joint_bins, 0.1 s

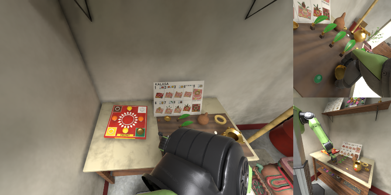R joints -33 30 103 -94 136, 141 -418 790, 0 0 -100, -57 -82 0, 46, tips 15 14 125, 24 75 126, 7 76 125, -10 40 66. Torso joints 834. Base. Head -50 45. Camera 102 -63 1592, 46 -54 -71, -77 -64 0

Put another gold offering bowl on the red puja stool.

127 129 133 123 129 79 128 127 129 128 128 128 128 128 128 128 128 128 128 128 128 128 128 128
